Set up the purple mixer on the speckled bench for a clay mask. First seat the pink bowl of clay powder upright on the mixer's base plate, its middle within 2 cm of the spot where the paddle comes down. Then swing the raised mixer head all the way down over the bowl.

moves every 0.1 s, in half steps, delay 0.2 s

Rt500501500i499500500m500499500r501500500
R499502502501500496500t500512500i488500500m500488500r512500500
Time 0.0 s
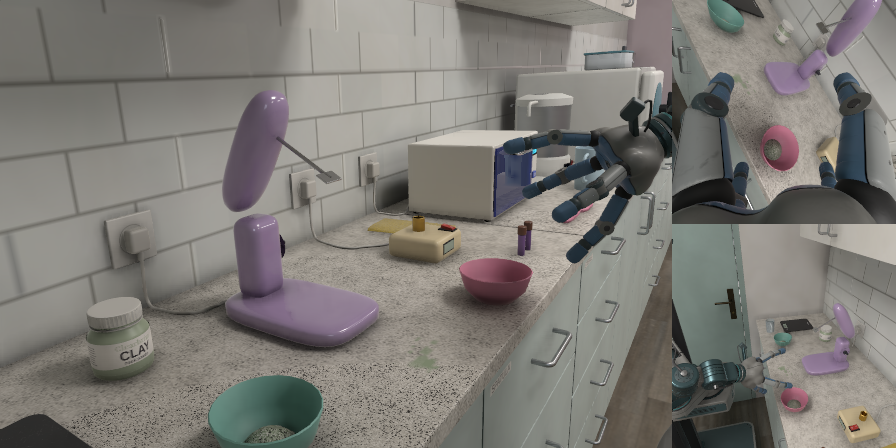C515 R571547435414550509513506599160t500407658i593500658m500593658r407500658e642493373

R500506503505498491500
R500510506507496485500t500511499i489500499m500489499r511500499
R504514508509496477500t500510499i490500499m500490499r510500499
R502520510511496472500t500512500i489500500m500489500r511500500
R501524508513496469500t500513500i488500500m500488500r512500500
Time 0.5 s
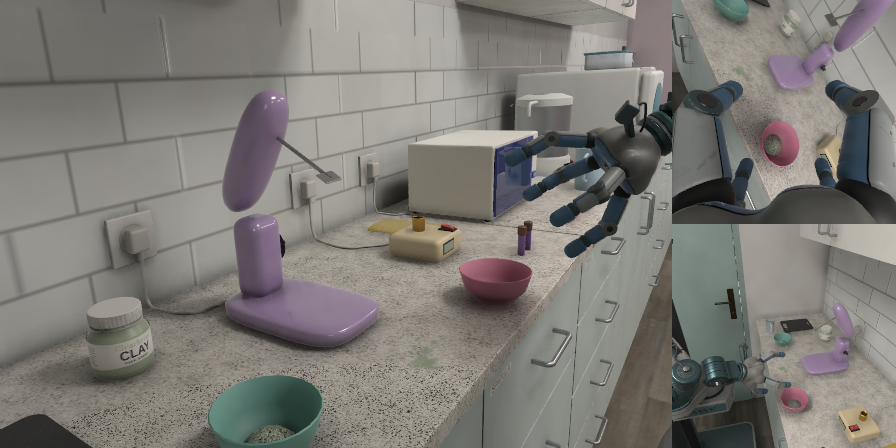C515 R572549437419558510512499599138t500422657i579500657m500579657r421500657e641492372

R502526510514496468500t500513500i488500500m500488500r512500500
R502528510514494468500t500512500i488500500m500488500r512500500
R501530511513494469500t500512500i488500500m500488500r512500500
R501530511513496469500t500512500i488500500m500488500r512500500
R502530510514496468500t500512500i488500500m500488500r512500500
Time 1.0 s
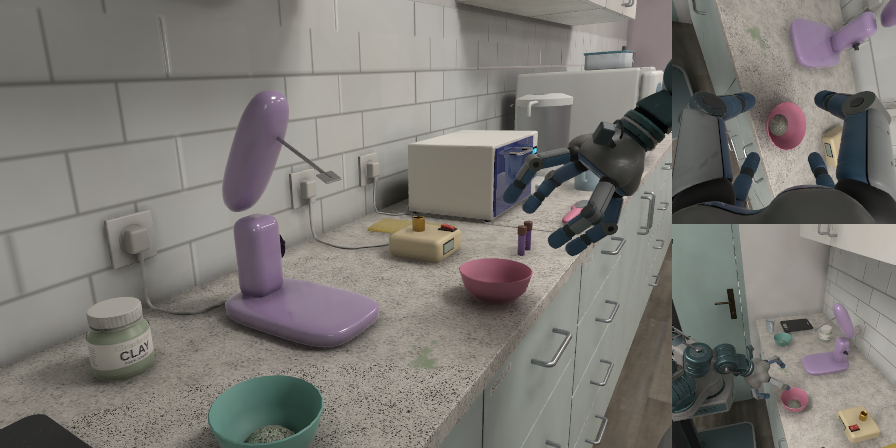C515 R573557439438577515504485599101t500442657i562500658m500562658r438500658e640492370

R502532510514496468500t500512500i488500500m500488500r512500500
R502530510515496470500t500512500i488500500m500488500r512500500
R502526507512496473500t500505500i488500500m500488500r512500500
R502522504510498479500t500505500i495500500m500495500r505500500
R502516504507498485500t500502500i494500500m500494500r506500500
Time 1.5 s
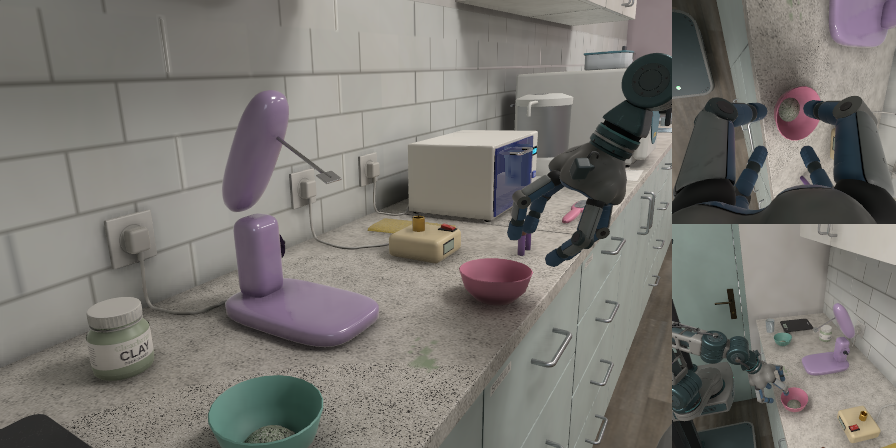C515 R574566442460589523494473596066t500459657i544500658m500544658r456500658e640493370

R502510504503500490500t500504499i496500499m500496499r504500499
R499504502501500496500t500507498i490500497m500490497r510500497
Rt500500501i499500500m500499500r501500500
Rt500498501
Rt500499501i502500501m500502501r498500501
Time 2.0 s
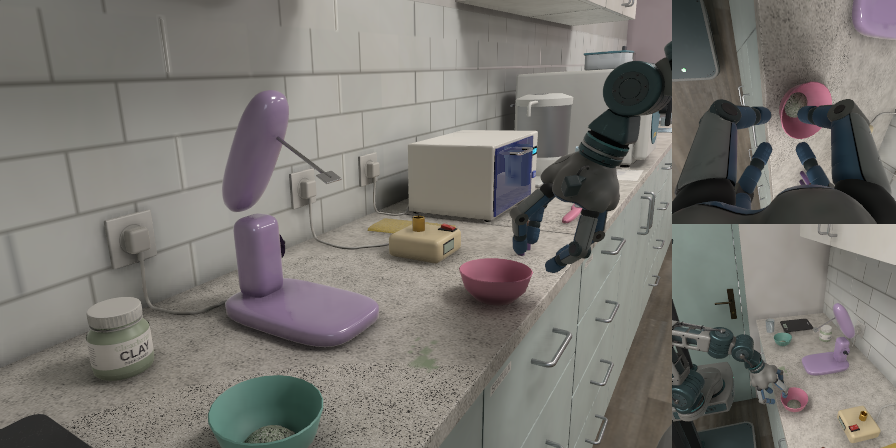C515 R574568443466591525491470595053t500464657i536500656m500536656r464500656e640493372

R496512505t500505500i496500501m500496501r504500501
R491530508
R485548511t500505500
R483556514t500505500i495500500m500495500r505500500
R484552513t500505500i494500500m500494500r506500500
R487542510t500505500i494500500m500494500r506500500
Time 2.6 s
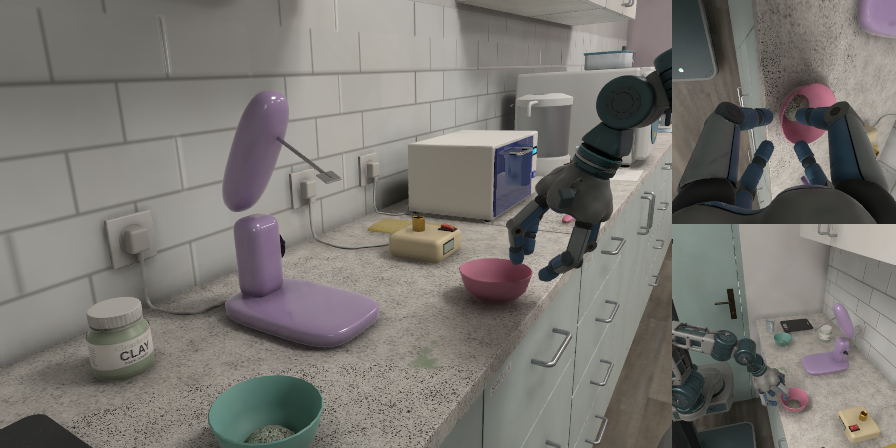C515 R572576445466591525491470595046t500468658i533500658m500533658r467500658e636492377

R493526505t500505500i494500500m500494500r506500500
R499510502t500505500i494500500m500494500r506500500
Rt500505500i494500500m500494500r506500500
Rt500505500i494500500m500494500r506500500
R500500500t500505500i494500500m500494500r506500500
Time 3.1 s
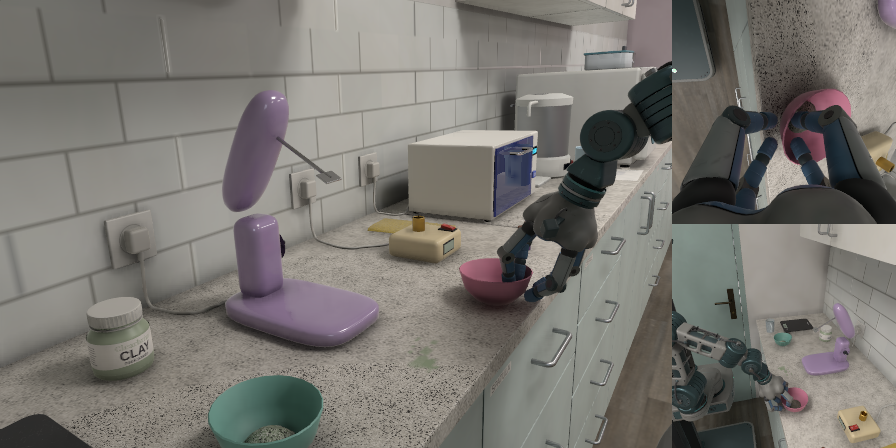C515 R570583447466591525491470595029t500476658i525500658m500525658r475500658e633492381

Rt500505500i494500500m500494500r506500500
Rt500505500i494500500m500494500r506500500
Rt500505500i494500500m500494500r506500500
Rt500505500i494500500m500494500r506500500
Rt500505500i499500499m500494499r501500499
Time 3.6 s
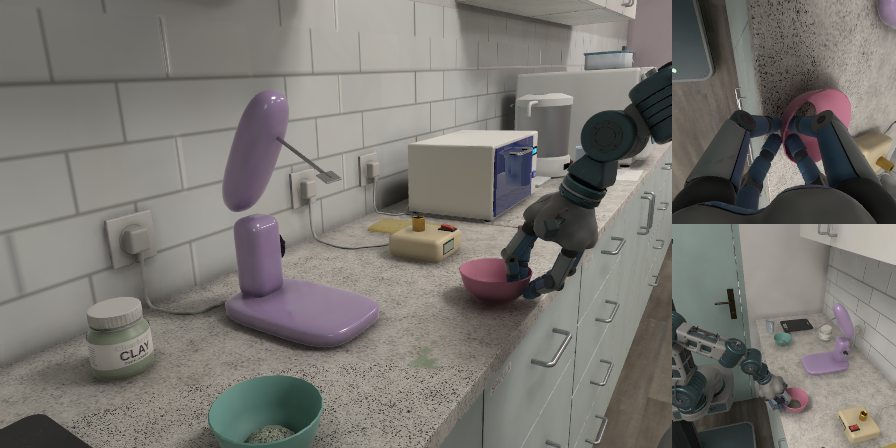C515 R570583447466591525491470595013t500484658i516500658m500516658r484500658e633492381

Rt500501500m500493499
Rm500492499
Rt500504498i496500498m500496498r505500498
R497488500t500513494i483500492m500485491r518500491
R493472499500498500500t500520488i471500482m500474481r530500482
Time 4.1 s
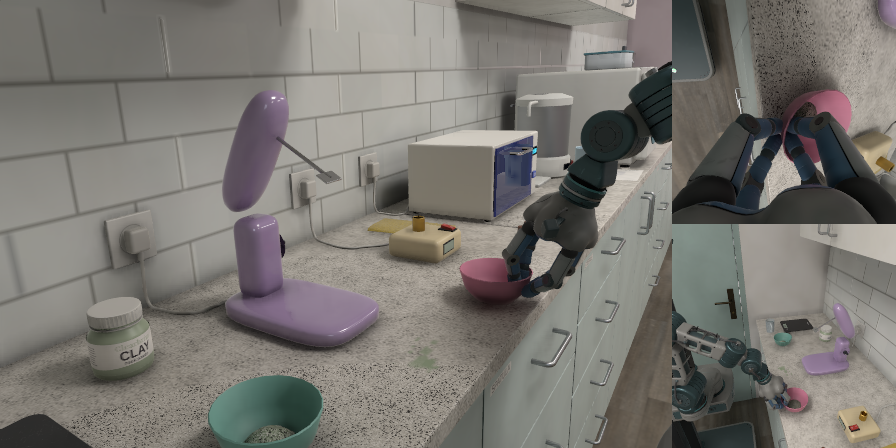C515 R570583447466591525491470595005t500486658i515500658m500510659r484500658e633492381

R477456499500494500500t500523485i466500477m500468476r535500476
R460446498500486500500t500520488i471500481m500473481r530500480
R436456498500478500500t500515491i477500486m500479486r525500485
R417476495500472500500
R405494495500470500500
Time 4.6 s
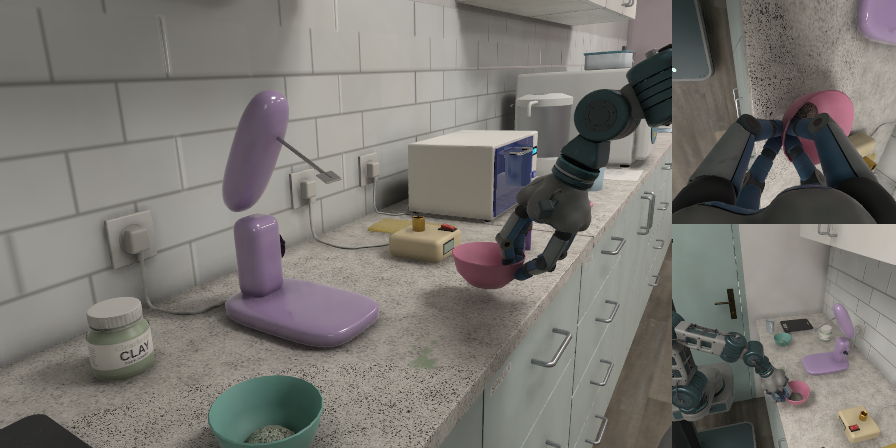C515 R563573446464591523484470594000t500490657i512500657m500509657r486500657e632492382

R402498495502468501500i477499486r525499485
R403500494500468503500t500517490i475499484m500477484r526499483
R403500494499468502500t500516491i477499486m500478486r525499485
R403500494500468500500i477499486r525499485
R402500495502468501500i477499486r525499485e433518548
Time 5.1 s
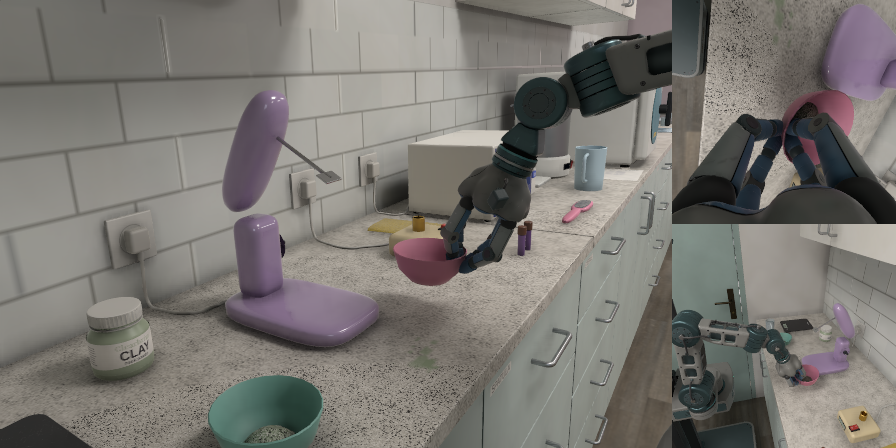C515 R538572444459591511458470586000t500489657i513500657m500509657r486500657e616493395

R403500494502470501500
R406502493500472503500t500517490i475499484m500477484r526499483
R410504495500476503500t500516491i477499486m500478486r525499485
R420506495502482501500i477499486r525499485
R440506496502488501500t500517490i475499484m500477484r526499483
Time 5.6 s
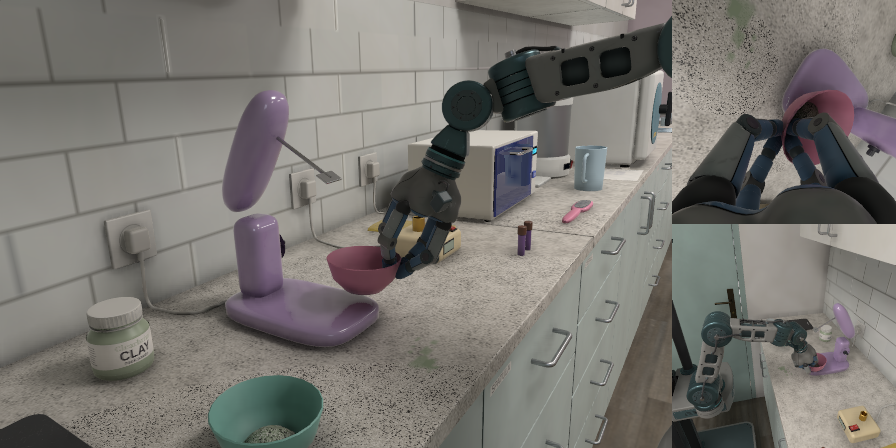C515 R514572442458591501437470572000t500489657i513500657m500509657r486500657e601497405

R457506498499494502500t500515491i477499486m500479486r525499485
R476502498499498502500i477498486r525498485
Ri477498486r525498485
R498498499i477498486r525498485
R500498500502500501500i477498486r525498485
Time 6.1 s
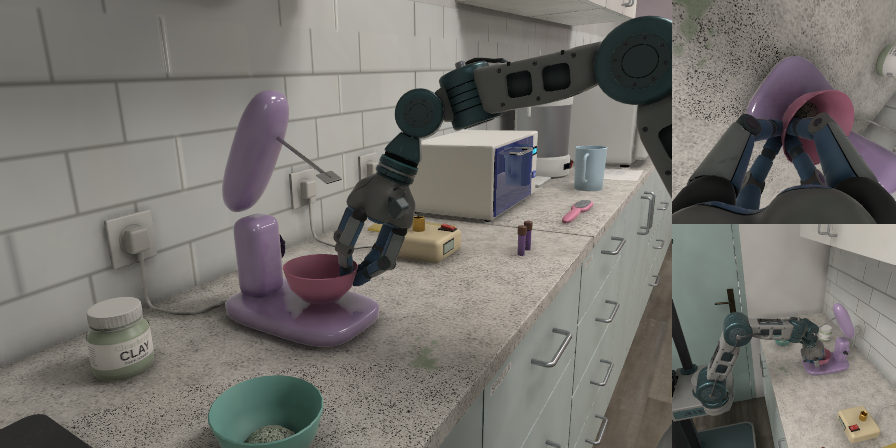C515 R499574441458591496430471565001t500489657i513500657m500509657r486500657e588501411

Ri477498485r525498484
R500500500i477498485r525498484
R500502500500500497500i477498485r525498484
R497506497501498493500i477498486r525498485
R495510496501498490500i477498486r525498485
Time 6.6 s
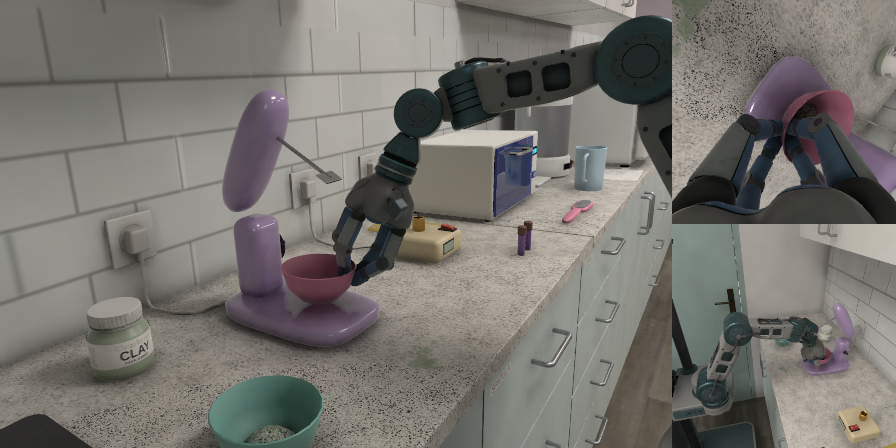C515 R499573441458591497430470565001t500489657i513500657m500509657r486500657e588501411

R497512497501500490500i477498485r525498484
R498510499i477498485r525498484
Ri477498485r525498484
Ri477498486r525498485
Ri477497486r525497485
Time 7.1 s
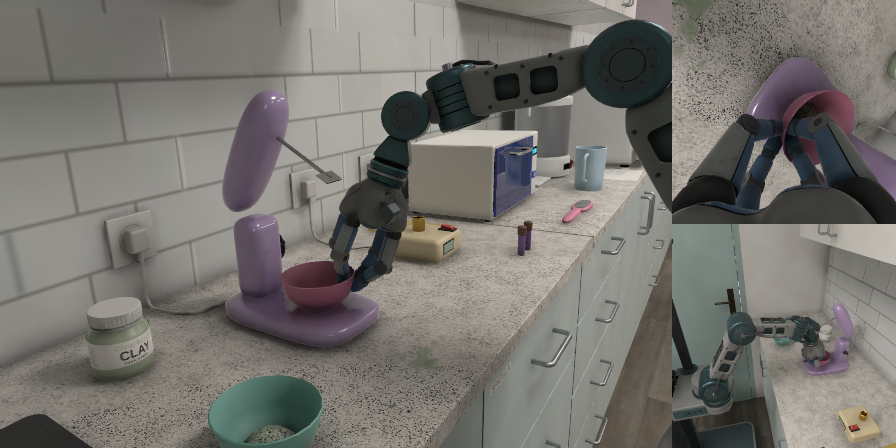C515 R498576441464593497428474565000t500489657i513500657m500509657r486500657e584501411

Rt500512493i481498489m500483489r521498488
Rt500492499i506500500m500506500r494500500
hold
Rt500492499
Rt500492498i506500500m500506500r494500500
Rt500488501i506500500m500506500r494500500
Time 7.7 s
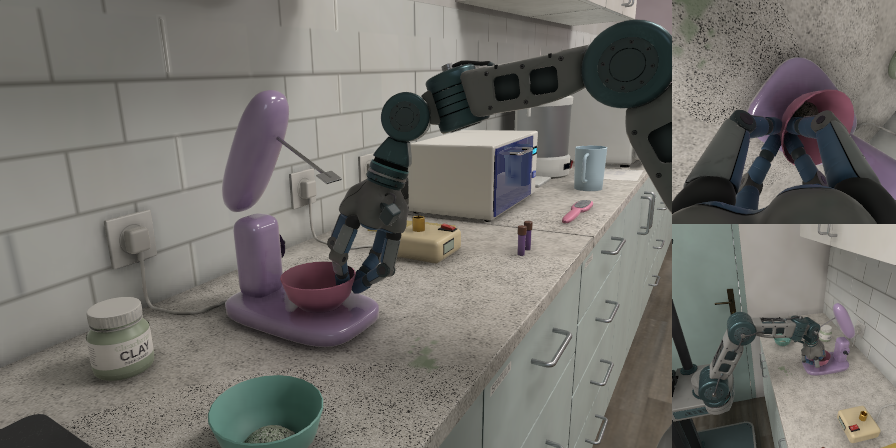C515 R499576441464593497428474565012t500482656i517500657m500514657r481500657e584501411

Rt500485503i506500500m500506500r494500500
Rt500482504i506500501m500506500r493500500
Rt500483502m500507500r492500500
Rt500484501m500506501r492500501
Rt500484500i501500500r491500501
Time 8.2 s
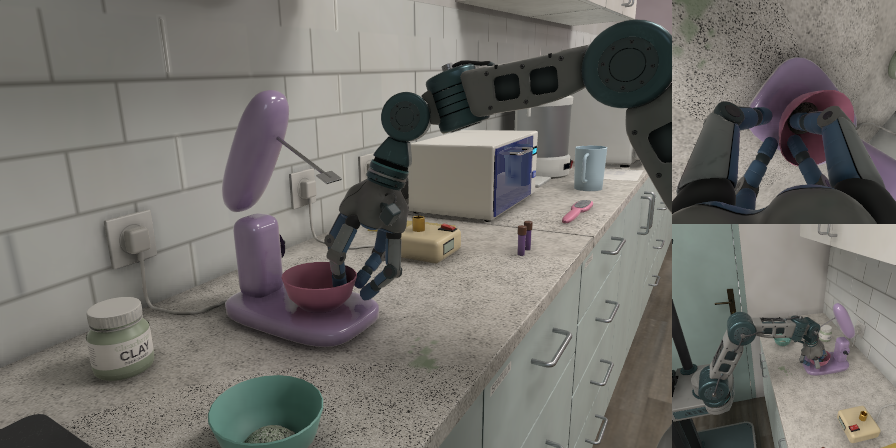C515 R499576441464593497428474565043t500460659i525500657m500522657r472500657e584501411

Rt500484499r490500501
Rt500488499m500501500r491500501
Rt500493499r491500501
R503488500500500503500r491500500
R510470501499500507500r491500500
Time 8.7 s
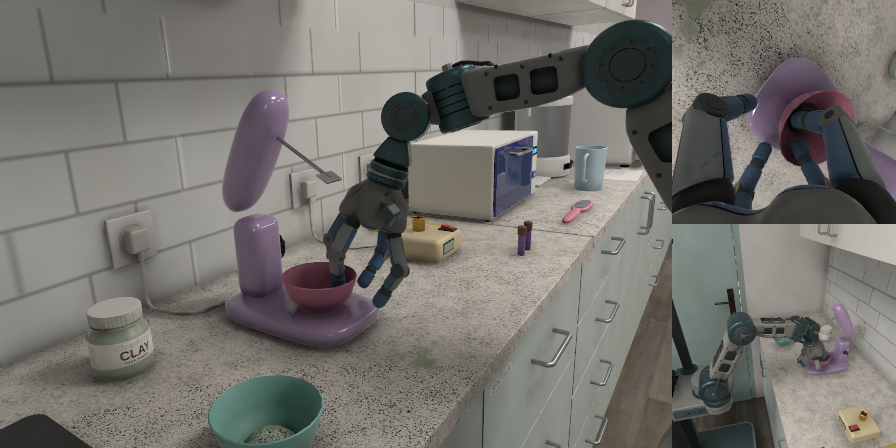C515 R499576441464593497428474565068t500439658i526500657m500526658r459500659e584501411

R524452497500504513500r491500500
R535436490500510518500r491500499
R544430479500516521500r491500499
R549434471502524520500r491500499
R548436468502528520500r492500499
